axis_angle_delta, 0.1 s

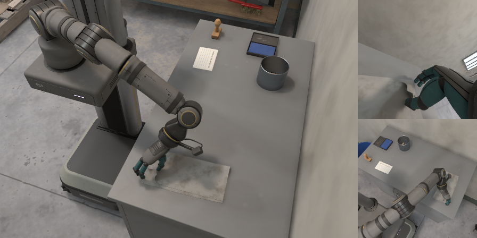R 344 442 20, 12 -11 -99, 75 -64 16, 40, tips 12 13 104, 18 66 105, 3 66 105. Camera 728 668 830, -58 -21 -79, -33 94 0

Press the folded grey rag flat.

position: 1.0 -0.9 0.2; gripper: 4.0; thumb: 0.0 0.0 0.0; index: 0.0 -0.1 0.0; middle: 0.0 0.0 0.0
